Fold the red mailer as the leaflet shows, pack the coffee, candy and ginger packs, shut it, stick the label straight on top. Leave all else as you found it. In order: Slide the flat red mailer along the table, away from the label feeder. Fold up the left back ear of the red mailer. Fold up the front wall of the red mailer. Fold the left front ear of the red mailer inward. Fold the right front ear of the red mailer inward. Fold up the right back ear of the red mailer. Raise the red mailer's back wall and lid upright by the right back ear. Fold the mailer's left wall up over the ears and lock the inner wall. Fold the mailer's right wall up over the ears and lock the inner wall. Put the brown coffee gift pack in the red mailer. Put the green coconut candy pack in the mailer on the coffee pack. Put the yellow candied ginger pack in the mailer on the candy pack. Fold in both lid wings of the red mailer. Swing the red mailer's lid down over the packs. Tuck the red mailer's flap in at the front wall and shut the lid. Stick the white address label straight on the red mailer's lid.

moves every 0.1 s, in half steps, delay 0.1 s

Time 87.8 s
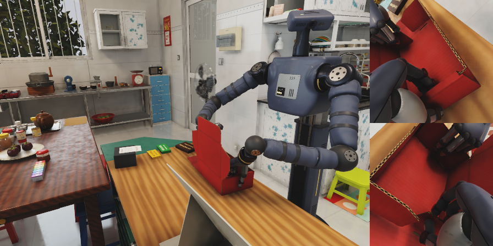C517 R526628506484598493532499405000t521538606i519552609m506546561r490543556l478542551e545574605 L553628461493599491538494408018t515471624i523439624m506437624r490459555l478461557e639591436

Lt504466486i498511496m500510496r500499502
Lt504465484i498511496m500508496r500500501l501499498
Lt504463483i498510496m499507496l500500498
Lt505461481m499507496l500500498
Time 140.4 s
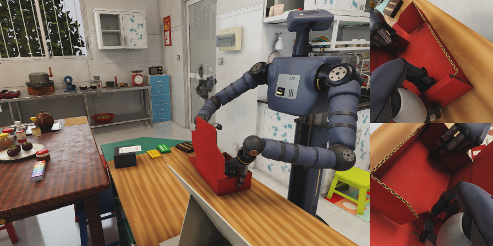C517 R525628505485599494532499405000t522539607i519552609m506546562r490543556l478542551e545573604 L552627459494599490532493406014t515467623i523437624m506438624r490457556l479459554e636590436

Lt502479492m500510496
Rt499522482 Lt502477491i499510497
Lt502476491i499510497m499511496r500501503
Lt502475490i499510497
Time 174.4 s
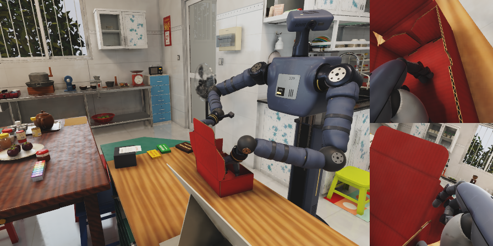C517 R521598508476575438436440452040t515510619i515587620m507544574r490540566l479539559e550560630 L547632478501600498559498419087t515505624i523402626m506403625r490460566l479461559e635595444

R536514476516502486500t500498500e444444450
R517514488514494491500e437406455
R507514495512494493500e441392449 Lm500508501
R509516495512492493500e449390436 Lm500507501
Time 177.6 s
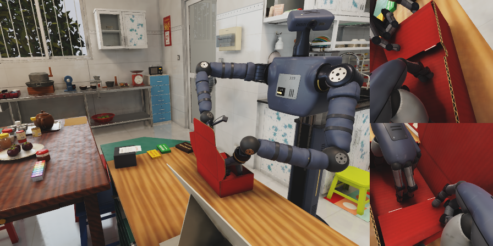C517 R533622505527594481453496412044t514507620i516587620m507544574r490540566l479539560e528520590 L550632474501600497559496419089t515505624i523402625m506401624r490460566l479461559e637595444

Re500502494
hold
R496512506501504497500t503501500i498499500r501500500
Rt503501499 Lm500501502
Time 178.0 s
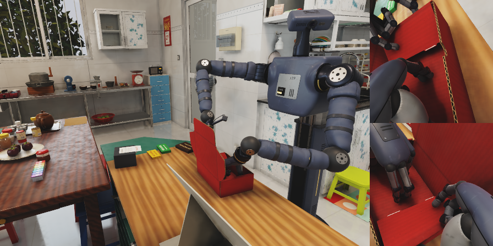C517 R533621506528594481449499414044t514506620i516586620m507544574r490540566l479539560e528517587 L550632474501600497559497419089t515505624i523402625m506401624r490460566l479461559e637595444

Rt503501499
Lt500501500i500498500m500499502
L504504501501500497500t500502500i500497500m500498502
L512488504505498502500i500498500
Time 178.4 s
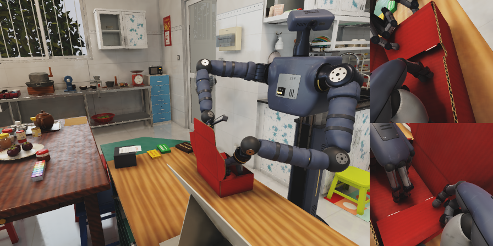C517 R533621506528594481448498414044t515507619i515587620m507544574r490540566l479539560e528516587 L550632474501600497559497419090t515506624i523400625m506401625r490460566l479461559e637595444

R499510504 L516474509508498505500t500504500i500497500m500495501
Ri499499499 L514466510511498507500m500497500
L510466516513498506500t500505499i500496499m500496499
R499508504 L506468521512496509500
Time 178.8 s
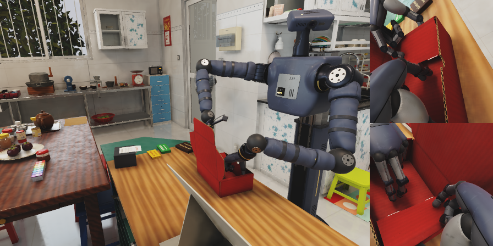C517 R532621506528594481448498414044t515507619i515587620m507544574r490540566l479539560e528516587 L553626476496600505560506420096t515510624i524397625m506396627r490460566l479461559e642596443

Rt502501500 L498474535508498505500
R501508504 L486484548
R501506504497502499500 L480504550
R502502506493504505500i499498501 L483526540500500500500
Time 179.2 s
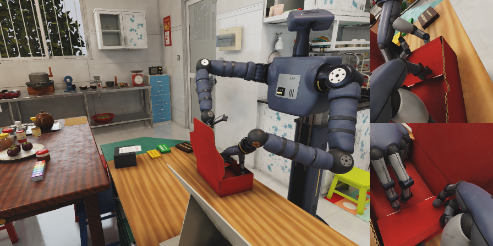C517 R533621506528594481448498415044t515507619i515587620m507544574r490540566l479539560e528516587 L552622485493599510560512421096t515513623i524395624m506394626r490460566l479461559e642598445

R504500505491502510500t502500501 L489534534
R505496502490502512500i500499501 L490532531
R504496501490502514500i501501500 L491528529
R504496501490502514500t501500500e501518519 L491522529i501498499
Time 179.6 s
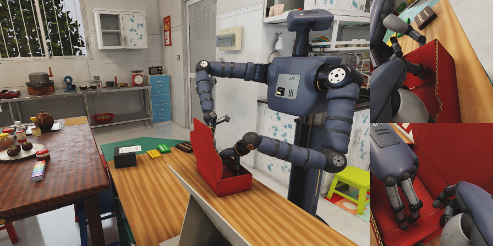C517 R533621507520595475447489416043t516507620i514586621m507544574r491540566l479539560e528518591 L549628492493599510561512421096t515513623i523395625m506394626r490460566l479461559e640600450

R503498497493500511500 L491514529
R504500492t501500500 L489508529
R502502489 L490506531i502489496
R503504486t505502499 L490508536i503485495m501496499
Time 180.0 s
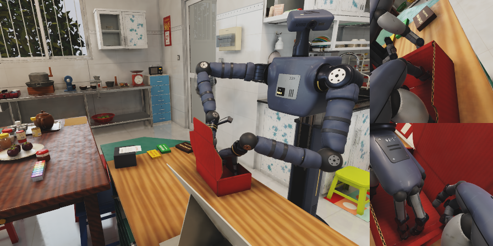C517 R533620507514595472448483416046t510505620i515587620m507544574r491540566l479539560e528520593 L547629496492599510561513422095t515513623i522406628m505399626r490460566l479461559e639601453

R505504483t508504499 L491508535i504480494m501492499e485498505
R505504483t511506499 L493510532499502498500i505476492m502489498e484494497
R506506481t515508500 L494512530i505472490m502486497e487496500
R505506479t516509500 Li506468489m503483497
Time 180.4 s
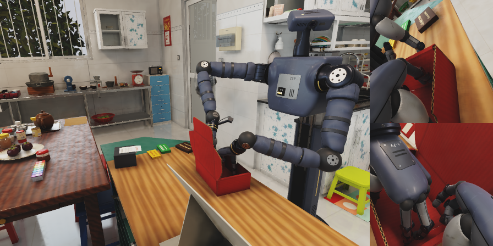C517 R534620506514595473449484416049t504502619i515587620m507544574r491540566l479539560e528519591 L546629499491599510562514423089t515512623i521411629m505404627r490460566l479461559e637600453

Rt519510500 Li506466487m503481496
R504506482t520512499 Li506468486m503481496
Rt520512499 Lm503482495
Rt520513498 Li505472486m503482495
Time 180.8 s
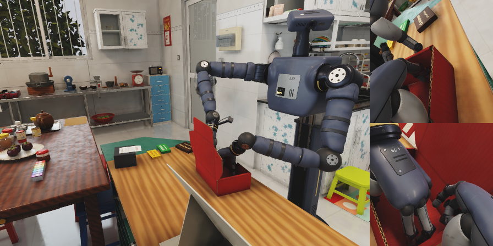C517 R534620505514595474449484415047t505503619i515587620m507544574r491540566l479539560e528519590 L546630499491599510562513423096t515512623i523399626m506398626r490460566l479461559e637600453

Rt521513498 Lm503482495
Lt501500500i505472486
Li505472485m503483495
Rt521512497 Lm504483495
Rt522512497 Li505473486m504483494
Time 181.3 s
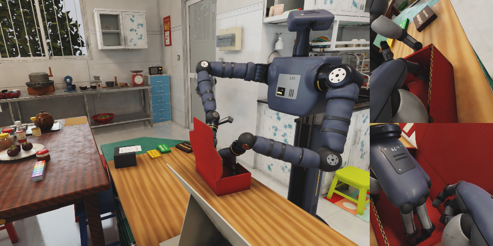C517 R534620506514595474449485415046t506504620i515587620m507544574r491540566l479539560e528518590 L546630499492599510562513423096t515512623i524397625m506395626r490460566l479461559e637600452

Li505474487m503483494
Rt522513497 Li504476488
Rt523513497 Li504478489
Li503479490
Li503481492
Li503482493
Rt523514496 Li502484494
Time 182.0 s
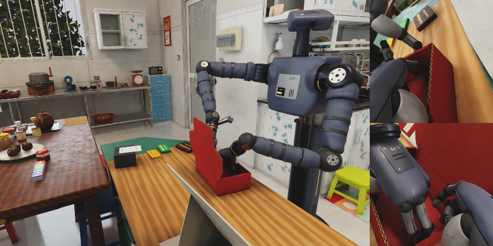C517 R533620506514596474450485415046t507504620i515587620m507544574r491540566l479539560e528519590 L546631499492599510562513423096t515512623i524396624m506394626r490460566l479461559e637600452

Lt501500499i502486494
Rt524514496 Li502486494
Li502487495
Li502488496m504481494
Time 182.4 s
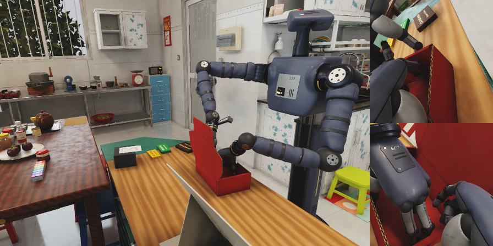C517 R533621506514596474450485415045t508505620i515587620m507544574r491540566l479539560e528519590 L546631499491599510562513423096t515511622i524398624m506396626r490460566l479461559e637600452

Lt501499501i502490497m504480494
Rt523514496 Lt502498501i501491497
Lt502496501i501492497m504479493
Rt524514496 Li501493498
Lt501499500i501494499m504478493
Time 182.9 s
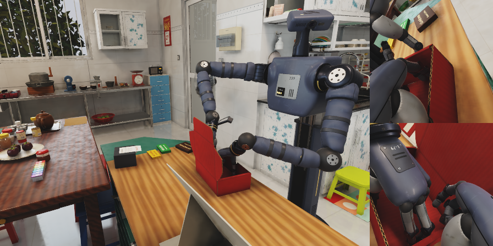C517 R533621506514595474450485415045t508505620i515587620m507544574r491540566l479539560e528519591 L546630499491599510562513423096t516509623i524399625m506397626r490460566l479461559e637600453

Rt524515496 Lt501500500i501495499m504477493
Li501494498m504476492
hold
Lm505475492
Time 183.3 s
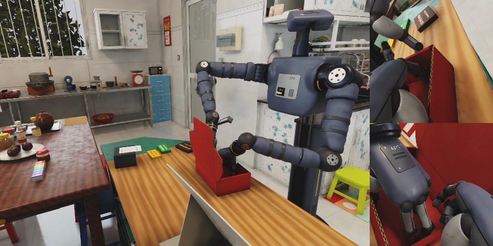C517 R533621506514595474450485415045t508505620i515587620m507544574r491540566l479539560e528519591 L546630499491599510563514423094t516508623i524400626m506398626r490460566l479461559e637600453

Li500495499m505474491
Li500496499m505473491
Rt523515495 Lm505473490
Li500495498
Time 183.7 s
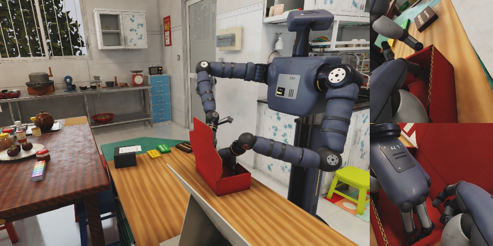C517 R533621506515595474450485415045t508506620i515587620m507544574r491540566l479539560e528519591 L546630499491599510563514423094t516507623i524400626m506397627r490460566l479461559e637600453

Rt523515495 Lm505472489
Rt523515495 Li500497499
Li500498500m505471489
Li500499500m505471488
Lm506470488
Li500498499
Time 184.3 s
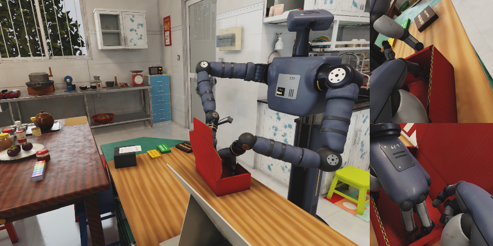C517 R533621506515595474450485415043t509507620i515587620m507544574r491540566l479539560e528519591 L546630499491599510563514423093t515507623i523400626m506397626r490460566l479461559e638600453

Rt522515495 Lm506469487
Lt502501500i500499500m506468487
Lt503501500i500501501
hold
Li500500499m506468487
Rt521514495 Li500497499
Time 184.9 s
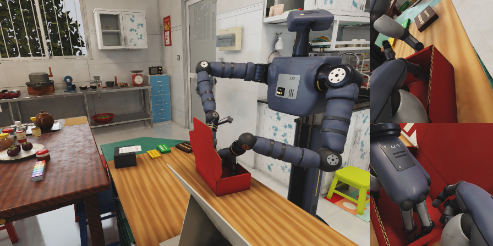C517 R533621506515596474450485415043t509508620i515587620m507544574r491540566l479539560e528519591 L546630499491599510563514423094t515508623i523401626m506397626r490460566l479461559e638600453

Li500494498m506467486
Lt503500499
Li501494498
Li501493498
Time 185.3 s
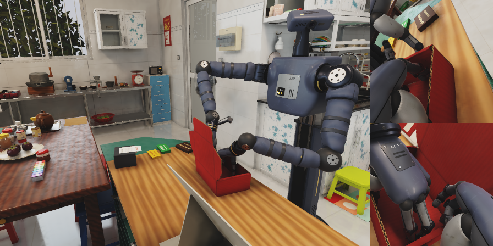C517 R533621507515596474450485415042t509508620i515587620m507544574r491540566l479539560e528519591 L546630499491599510563514423094t516508623i523400626m506397626r490460566l479461559e638600452

L496500525t505501500i501492497
Rt520513494 Lt504501501i501491497
Lt504502500i501490496
Lt503501500i501490496m506467486
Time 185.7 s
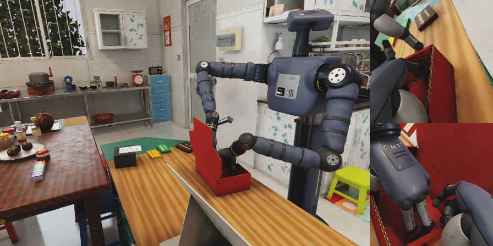C517 R533621506515595474450485415042t509508620i515587620m507544574r491540566l479539560e528519591 L546631499491599510563513423093t516506623i524399625m506396626r490460566l479461559e637600452

Rt520512495 Lt503501500
hold
Li500492498
Rt520512495 Li500493498
Li500495499
Lt503502499i500496499
Rt520512496 Li500497499
Li500499500
Rt520512496 Lt504502499i499500500
Lt503503499
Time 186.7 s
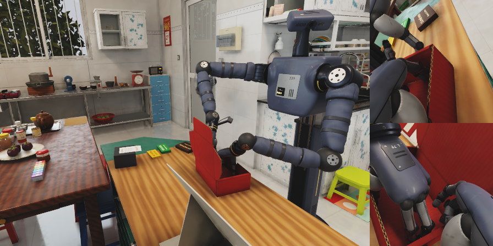C517 R533621506515595474450485415043t509507619i515587620m507544574r491540566l479539560e528519591 L546631499491599510563513423093t515506623i523399625m506396626r490460566l479461559e638600452

Lt503503500i500501500
Lt503503500i501497500
Li501496499
hold
Li501495498
Li501494498m505468486
Li501493498
hold
Li501492497
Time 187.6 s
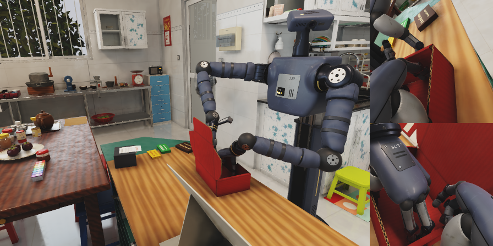C517 R533621506515595474450485415043t509507619i515587620m507544574r491540566l479539560e528519591 L546631499491599510563513423095t515507623i523398625m507395626r490460566l479461559e637600452

Rt519513496 Li501491496
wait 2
Li501493498
Li501494498
Rt520513497 Li501496499
Li501497499
Li501499500
Li501500500
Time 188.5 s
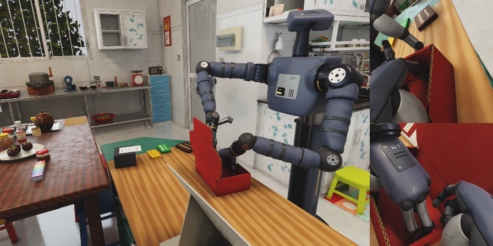C517 R533621506515595474450484415044t508507620i515587620m507544574r491540566l479539560e528519591 L546631499491599510563513423094t515507623i524399625m506396626r490460566l479461559e637600452

Li500501501
Li500503501
Li500504501m504468486
Rt521514496 Li500497500
Li500494499
Li500494498
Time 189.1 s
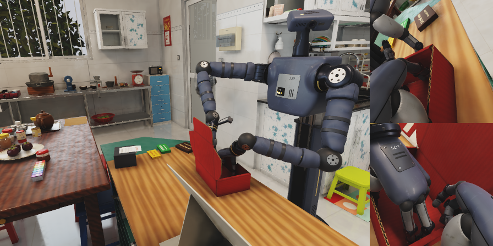C517 R533621506515595474450484415044t509507620i515587620m507544574r491540566l479539560e528519591 L546631499491599510563513423094t515507623i524399626m506396626r490460566l479461559e637600452

Li500494498m505467486
Li501493497
Li501492497
Li501491497
Li501490496m505468486
Li501489496
hold
Rt521512496 Li501488495
Li502487495
Rt521511496
Li502486494
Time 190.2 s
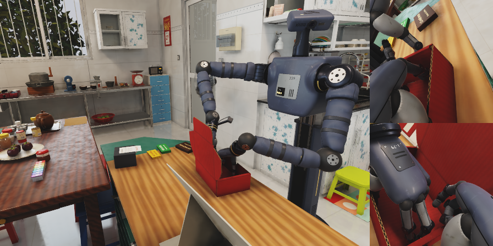C517 R533621506515595474450485415043t509508620i515587620m507544574r491540566l479539560e528519591 L546631499492599510563513423094t515506623i523398626m506395626r490460566l479461559e637600452

Li502485494
Rt522510496 Li502484493
hold
Li502483493m505469487
Li502483492
Rt522510497 Li502482492m505470487
hold
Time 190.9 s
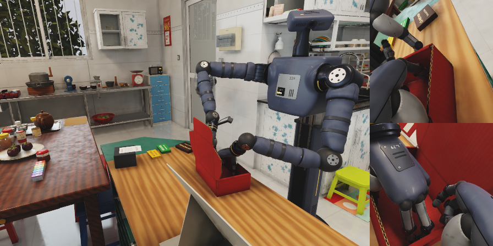C517 R533621506514595474450484415044t509507620i515587620m507544574r491540566l479539560e528519591 L546631498492599510563513423095t515506623i523397625m506393626r490460566l479461559e637600452

Li502482492m505472486
R503500486493506498500 L496498523m504472487
R498500501493508498500 L498498513499508498500
R495500510496508499500 L499496504500510500500i503482491m504474488
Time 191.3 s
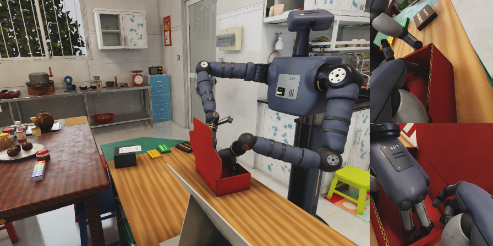C517 R533620506515595473449484415044t510506620i515587620m507544574r491540566l479539560e528519592 L546631498492599510562512423096t515506623i523396625m507392625r490460566l479461559e637600452

R497496514496508501500 L501494497
R501484515495502510500t513508497 L501496497501506502500i502487493m503481491
R505474515494492519500t508505498e507498536 Li501491495m501486493
R501474527494490519500t505502498e511500553 L498502505i500495497m500492496
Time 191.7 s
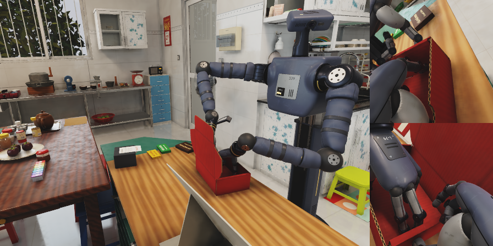C517 R532619511511595471448481416038t522513619i515587620m507544574r491540566l479539560e529519597 L547630496493599510559512420096t518505623i526386621m510380621r490460566l479461559e637599450

R492484541t502500499e515502565 Li499498498m499496498
R489502534499500503500t498499500e512512549 Li498506503m498503502
R495518515t493494502 Lt497503501i498508504m497515507
R501524502t491494502 Lt497504500i499508503m498518507
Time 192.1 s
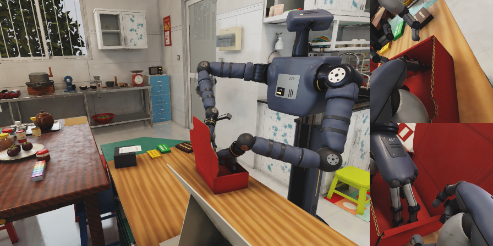C517 R530616517504595469454475415037t526514617i515587620m507544574r491540566l479539560e531520608 L547630497493599510558512420096t519508623i525386621m509374618r490460566l479461559e636599451

R499522498t491495501 Li500505502m499515505
R499516498 Lm499508502
R501512502
R500506500t499499500
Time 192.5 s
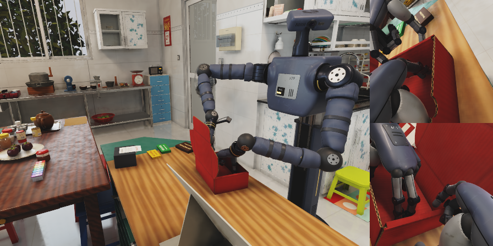C517 R530621517505595470454475415043t516508619i515587620m507544574r491540566l479539560e531524608 L547631497493599510558512420096t516512623i524394624m507393625r490460566l479461559e637598451

hold
hold
hold
hold
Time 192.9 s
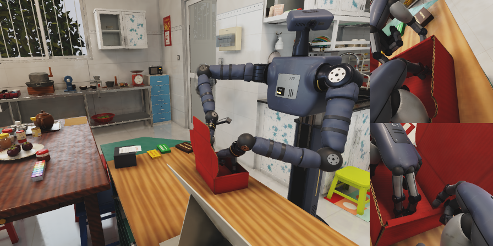C517 R530622517504595469454475415043t515507619i515587620m507544574r491540566l479539560e531525608 L547631497493599510558512420096t516512623i524394624m506393625r490460566l479461559e637598450

hold
R503500501
hold
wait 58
R503482501500504500500
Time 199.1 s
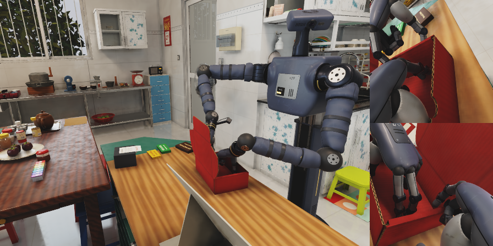C517 R530622517504595469454475415043t515507619i515587620m507544574r491540566l479539560e531525608 L547631497493599510558512420096t516512623i524394624m506393625r490460566l479461559e637598450

R505468502500506500500
R503468514e508474516
R496480525500502500500e513488536
R495500521500502500500e510510526
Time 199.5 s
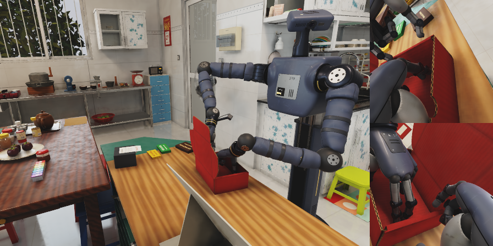C517 R531616519503595469452475416043t515507619i515587620m507544574r491540566l479539560e532520609 L547631497493599510558512420096t516512623i524394624m506393625r490460566l479461559e637599450

R496518508e502520510
R500528500
R499524498
R501526502
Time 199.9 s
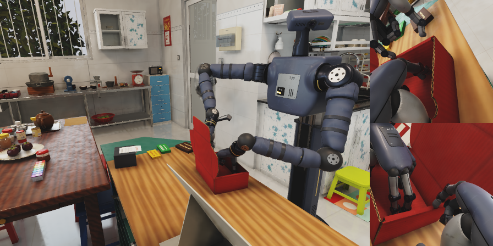C517 R530618521502595468451473417043t515507619i515586619m507544574r491540566l479539560e533523613 L547630497493599510558512420096t516512623i524394624m506393625r490460566l479461559e637598450

R501526502
R498526501
Ri500498502
hold
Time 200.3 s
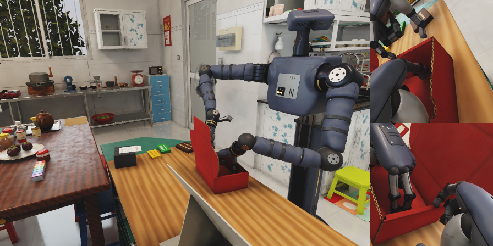C517 R530619521501594467452471417044t515507619i515588619m507544574r491540566l479539560e533526614 L547630497493599510558512420096t515512623i524394624m506393625r490460566l479461559e637598451

Ri500498503
hold
hold
Lt499501500
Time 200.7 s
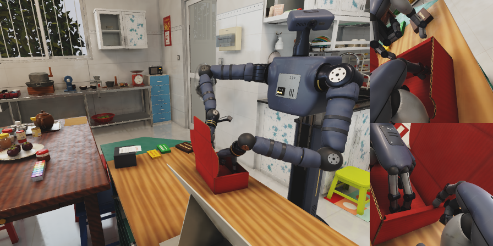C517 R530619521500594466452471417044t515507619i515587620m507544574r491540566l479539560e534526615 L547630497493599510558512420096t515512623i524394624m506393625r490460566l479461559e637599451

hold
hold
Ri499498503
R500524500 L497502497t501499500
R500504500 L487492481499508498500
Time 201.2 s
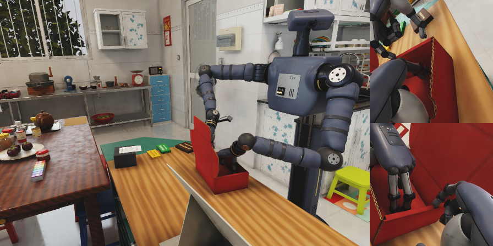C517 R530619521500594466452470417044t515507619i515587620m507544574r491540566l479539560e534526615 L547630497492599510558512420096t514513623i524394624m506393625r490460566l479461559e637599451

R498478501t500499502i500500505 L475478460499518498500
R496464499505500496500t500499503 L480460450497516499500
R499464504t500498503i501502502e508470516 L496448453497508499500
R502472516497500499500t500498503i501504500e515490529 L511430460499500498500
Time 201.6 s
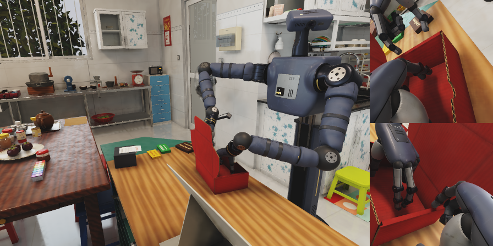C517 R530615521502595468451473417045t515506621i515587625m507544574r491540566l479539560e534520614 L544626490494599509551511415096t515512623i524394624m506393625r490460566l479461560e632595446

R497476527496502499500t501497503i500504500e521494546 L517414464500492500500
R493484534496502499500t502495502i500505500 L519416459500486500500
R493486539496500499500t500498501i500502500 L523426451502482499500
R494490541496500501500t499495500i500504500 L529448440504476501500
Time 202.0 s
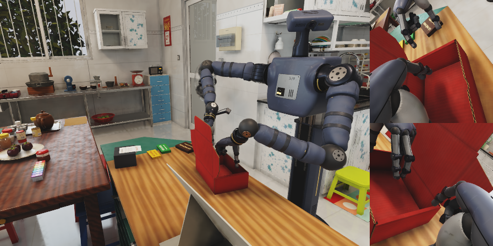C517 R529609526502594466450472418051t516502624i515592625m507544574r491540566l479539560e538519623 L547609482494599509555511417096t515512623i524394624m506393625r490460566l479461559e632590439

R492492541496500501500t498497500i500502500 L536470429508470504500
R486494543496500501500t499495500i500505500 L542484417510468505500
R480496544t500498500i500502500 L544490410512468504500
R475498543498500501500t500495500i500505500 L537490410512468504500e579500484
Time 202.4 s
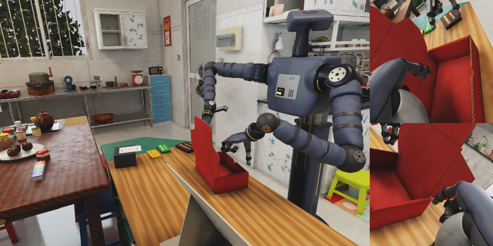C517 R527607535502593463451469419058t515497625i515596625m507544574r491540566l479539560e546522635 L554601467489599512570516431096t515512623i524394624m506393625r490460566l479461560e645589432

R473496542 L530488412510466505500
R479500531 L512484415511466507500
R492500514 L491482416513468506500
L475482415512468504500
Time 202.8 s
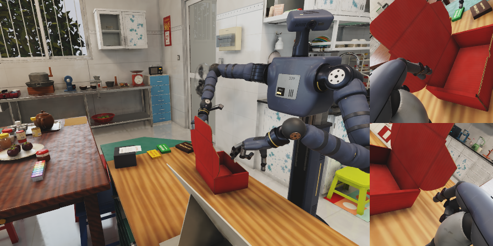C517 R522607544501593462451468419065t515492624i515601625m507544574r491540566l479539560e553526644 L560598448481597517584525452096t515512623i524394624m506393625r490460566l479461560e660589429

L469482415510468505500
L479486442508478504500
hold
hold
